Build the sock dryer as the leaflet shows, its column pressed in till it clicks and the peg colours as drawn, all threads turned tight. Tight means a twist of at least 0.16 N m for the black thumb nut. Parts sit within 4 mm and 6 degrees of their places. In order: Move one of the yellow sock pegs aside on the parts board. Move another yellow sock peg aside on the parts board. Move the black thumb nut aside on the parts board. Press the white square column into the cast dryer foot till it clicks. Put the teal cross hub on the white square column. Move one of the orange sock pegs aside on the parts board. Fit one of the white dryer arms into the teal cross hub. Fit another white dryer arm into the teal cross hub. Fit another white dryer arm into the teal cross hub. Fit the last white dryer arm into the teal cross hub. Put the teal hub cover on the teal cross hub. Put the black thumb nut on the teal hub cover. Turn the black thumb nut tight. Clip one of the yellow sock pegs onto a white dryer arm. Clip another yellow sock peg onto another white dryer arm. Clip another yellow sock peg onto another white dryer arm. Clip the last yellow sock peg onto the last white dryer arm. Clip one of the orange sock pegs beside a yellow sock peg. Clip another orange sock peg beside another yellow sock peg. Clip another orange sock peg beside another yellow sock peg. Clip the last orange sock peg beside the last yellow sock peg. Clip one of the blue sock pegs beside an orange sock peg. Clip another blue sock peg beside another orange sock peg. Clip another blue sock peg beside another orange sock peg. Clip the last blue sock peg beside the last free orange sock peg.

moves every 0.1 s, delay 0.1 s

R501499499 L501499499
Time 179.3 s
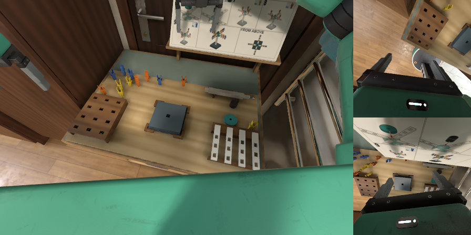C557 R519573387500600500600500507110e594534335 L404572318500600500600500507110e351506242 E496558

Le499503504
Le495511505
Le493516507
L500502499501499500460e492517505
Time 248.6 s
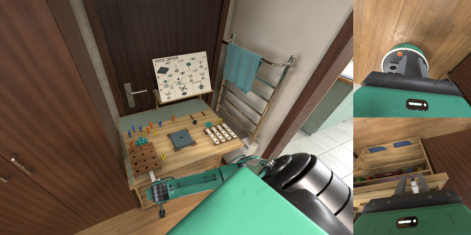C541 R476709342482589542408500460033e574637329 L429741158500600500436500577030e498626139 E462542

hold
hold
R498499506
R494499514501500500500
R490499524502501501500
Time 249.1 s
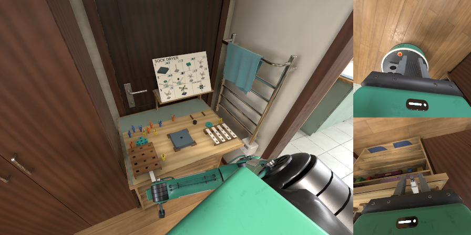C541 R475709342482589542408500460034e573637329 L429741158500600500436500577030e498626139 E462542

R487499530
R485499534502500501500
R486499533
R489499526502500501500
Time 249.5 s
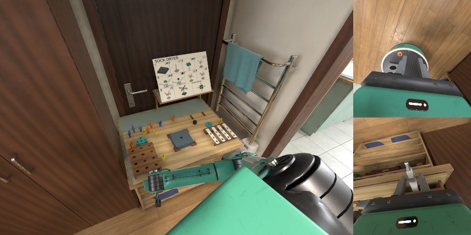C541 R470709354481588544408500461034e568636332 L429741158500600500436500577030e498626139 E462542

R492498518
R496498509
hold
hold
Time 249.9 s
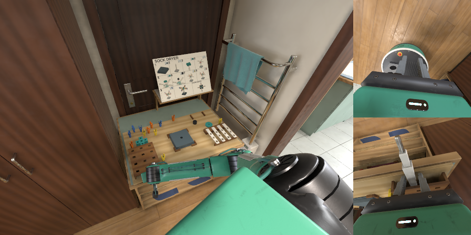C541 R466709363481587546408500461034e565635335 L429741158500600500436500577030e498626139 E462542

R501499499501500500475
hold
hold
hold
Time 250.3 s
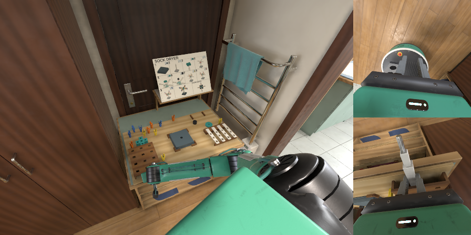C541 R466709363481587546408500461020e565635335 L429741158500600500436500577030e498626139 E462542

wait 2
R503499492
R507499482
R513498470
R517498461499500500500
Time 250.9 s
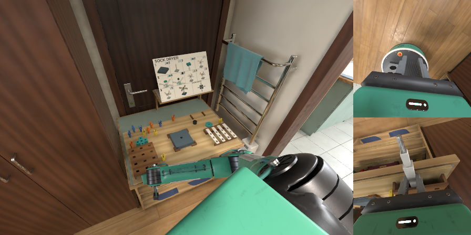C541 R468709360481587546408500461019e567635334 L429741158500600500436500577030e498626139 E462542

R519498456
R519496457
R515489463
R511480473e513501493
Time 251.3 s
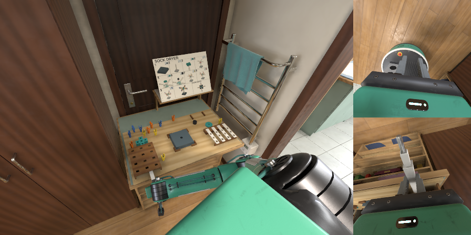C541 R475708342480587545408500461019e574637329 L429741158500600500436500577030e498626139 E462542

R507467484e510497499
R505458491
R502462495
R501472497501500500500
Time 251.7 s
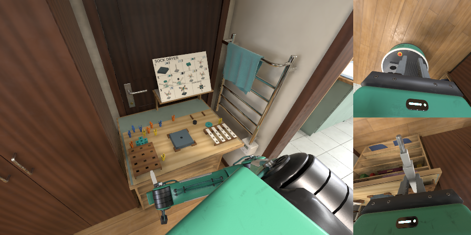C541 R479695334480587545408500461019e579635328 L429741158500600500436500577030e498626139 E462542

R500485498
R500495499
hold
hold
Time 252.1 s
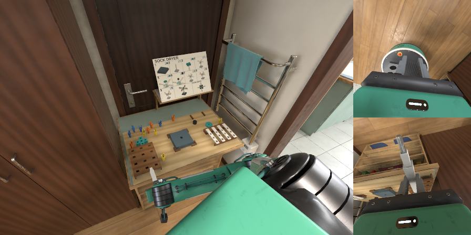C541 R479688333480587546408500461019e579634330 L429741158500600500436500577030e498626139 E462542

B502498500
B509492498
B519484495
B529477493
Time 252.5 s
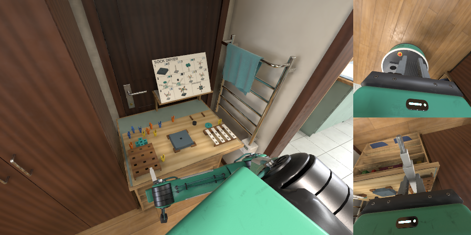C541 R479687334480586547408500461019e579634331 L429741160500600500436500577030e498626140 E462542

B537470491
B543464490
B547460489
B549459488
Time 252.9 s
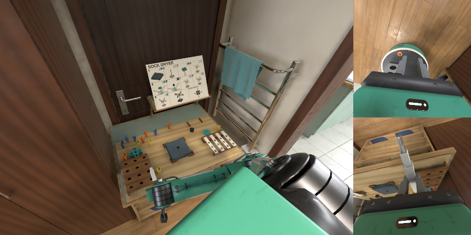C541 R479688334480587546408500461019e579634327 L429741159500600500436500577030e498626136 E462542

B548460488
B547462489
B542465490
B535471492
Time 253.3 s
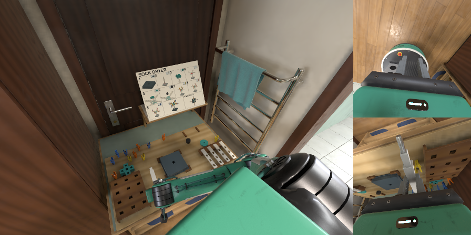C541 R479688333480587546408500461019e578634326 L429741158500600500436501577030e498626135 E462542

B526478494
B517486496
B508494498
hold
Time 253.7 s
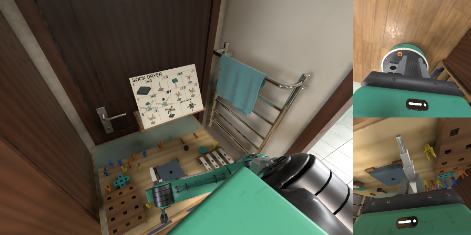C541 R479688332480587546408500461019e579634327 L429740157500600499436501577030e498626137 E462542

hold
hold
hold
hold
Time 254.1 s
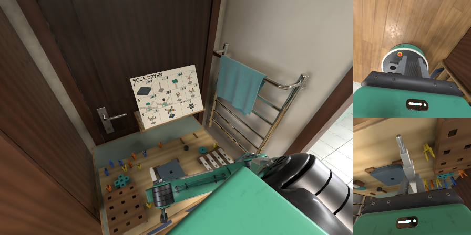C541 R479688334480587546408500461019e579634330 L429741159500600500436500577030e498626139 E462542

hold
hold
hold
R501498501498502503500
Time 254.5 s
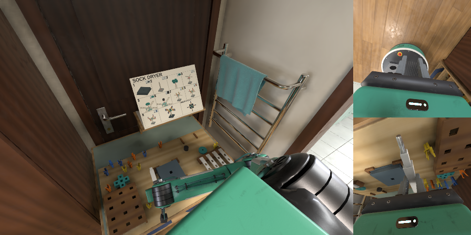C541 R479688333480587546408500461019e579634329 L429741158500600500436500577030e498626139 E462542

R502497505494505507500
R505495510489510514500
R507492515484514519500
R508491518479517522500
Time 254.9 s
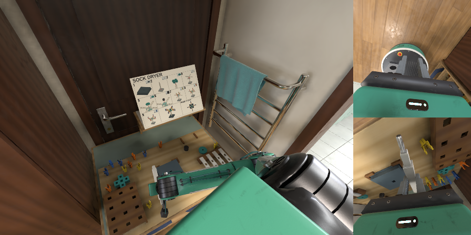C541 R480687336472588538406482472019e584632330 L429741158500600500436500577030e498626139 E462542

R508490519475519522500
R509489519472519521500
R509488520471519520500
R509488519470518517500
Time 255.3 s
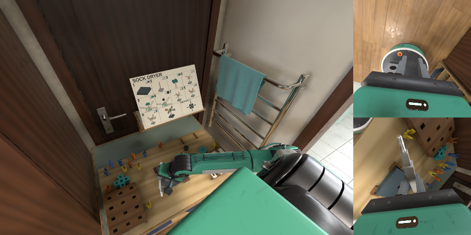C541 R483683344452586515414450511019e599621331 L429741158500600500436500577030e498626139 E462542

R509487519468517515500
R509487520466516513500e513478507
R509487521465516510500e508487503
R510487520464515508500e503496500
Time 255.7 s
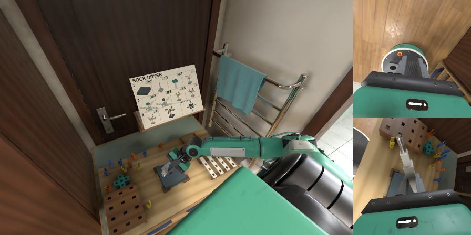C541 R487678353435575489433451556019e607610334 L429741158500600500436500577030e498626139 E462542

R509486518464513507500
R508486516464510505500
R507487515468508503500
R505490511477505502500
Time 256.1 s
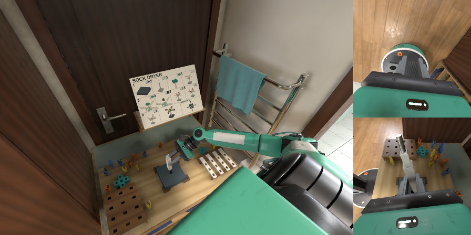C541 R491672361426558466449484585019e607611333 L429741158500600500436500577030e497626139 E462542

R503494505486503501500
R501497502493501500500
hold
hold
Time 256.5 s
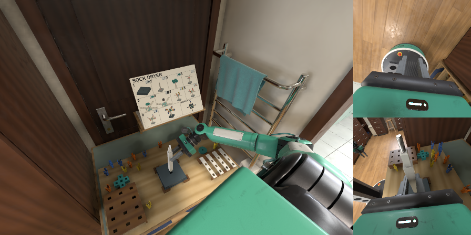C541 R493670364424550459453500588019e604613333 L429741158500600500436500577030e497626139 E462542

hold
hold
hold
R500499498
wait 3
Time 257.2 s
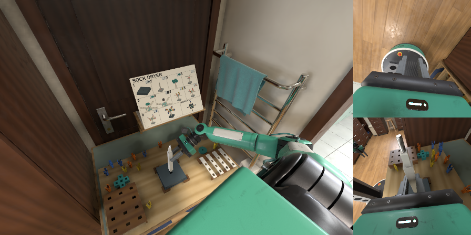C541 R493670364424550459453500588019e604613333 L429741158500600500436500577030e498626139 E462542

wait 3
R499503498
R499507497501500500500
R500508497
R500506499
R500507499
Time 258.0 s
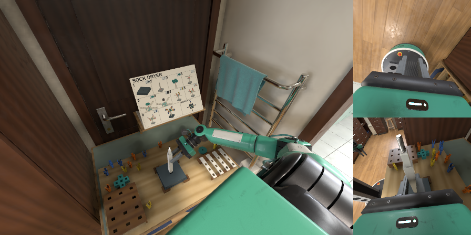C541 R493673363424551459453499588019e604614333 L429741158500600500436500577030e498626139 E462542

R500508499
R499509498
R499509498
R499505499
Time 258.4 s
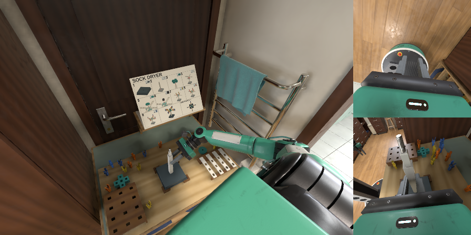C541 R493677363424551459453499588019e602616332 L429741158500600500436500577030e497626139 E462542

hold
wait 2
R499502498
R499504498
R499506498
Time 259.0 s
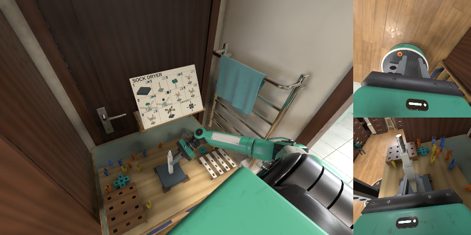C541 R493678363424551459453499588019e602617332 L429741158500600500436500577030e497626139 E462542

R499507498
hold
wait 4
R499504498
R499502498e501497502
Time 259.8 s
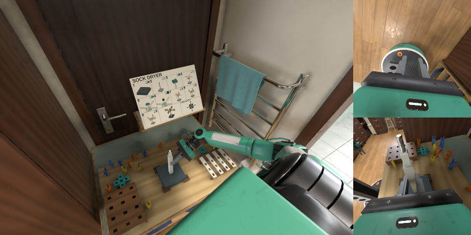C541 R493678364424550460453499588019e601618332 L429741159500600500436500577030e497626139 E462542

R499499498
R499497498
hold
hold
